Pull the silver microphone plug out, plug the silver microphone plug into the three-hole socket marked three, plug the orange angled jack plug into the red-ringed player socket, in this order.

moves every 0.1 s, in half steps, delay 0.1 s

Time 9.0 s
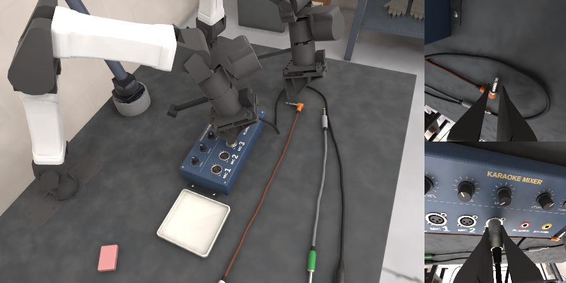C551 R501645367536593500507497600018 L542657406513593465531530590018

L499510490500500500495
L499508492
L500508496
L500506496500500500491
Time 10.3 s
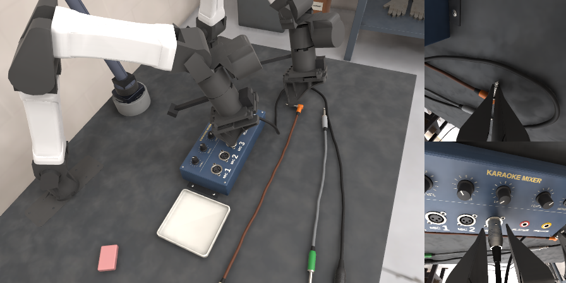C551 R502645367536593500507497600032 L542660404512593465532530590005

R492458501512520505503 L500474500509514463500
R488430505521530508500 L502456500513522445500
R486406505527540512506 L504444498516526430500
R484394503531548515500 L504438496516528424500
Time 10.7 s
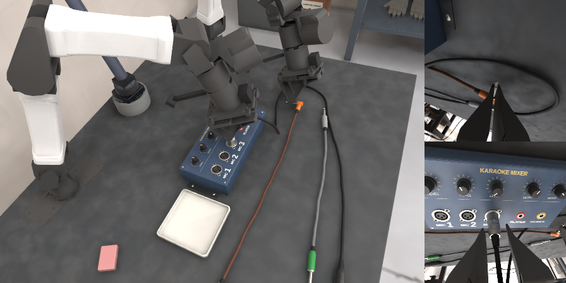C551 R500638367533594503519490598032 L542656404528590468544517588005

R492404503536554517505 L499438492516530424500
R506430505540558519500 L497440490516530428500
R521454506544562520500 L493442487516528430500
R533470505544564520500 L488444483516524434500
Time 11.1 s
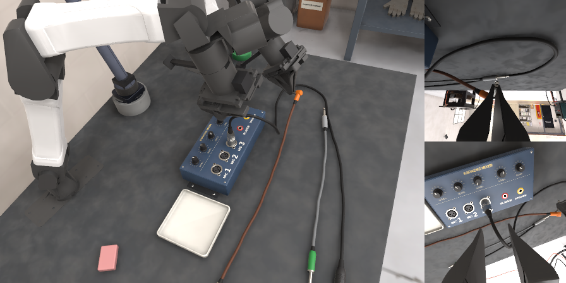C551 R500621368526595514551474582038 L542645403562572468560483578005

R539476505546566522497 L482446473516524432500
R543480504546570522500 L470446460516528428500
R541480507548570522500 L457448447516530426500
R541480505546568522500 L444450437518528428500
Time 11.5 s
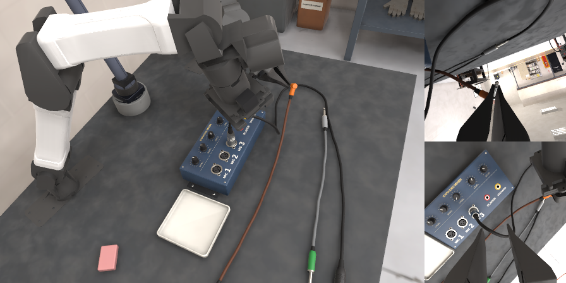C551 R506616369523592531583464543035 L539635398582543462557448564005

R541480505546564520500 L434456431516526430500
R539482505542560518500 L432460434514524435500
R533484505533550515497 L441468447511520445500
R524488504525536512500 L457476462509512461500
